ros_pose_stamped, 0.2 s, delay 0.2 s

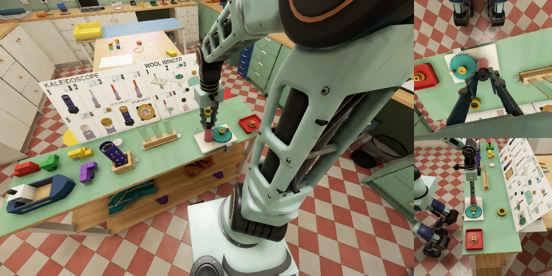R 406 26 900, 0 0 -100, -26 97 0, 29. Camera -7 120 1353, 59 -12 -80, -20 -98 0
pose: {position: {x: 0.4061, y: 0.0259, z: 0.9002}, orientation: {x: -0.130, y: 0.992, z: 0.000, w: 0.002}}
gripper: {position: 0.0286}

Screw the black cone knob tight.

pose: {position: {x: 0.4064, y: 0.0250, z: 0.8996}, orientation: {x: -0.394, y: 0.919, z: 0.001, w: 0.002}}
gripper: {position: 0.0405}
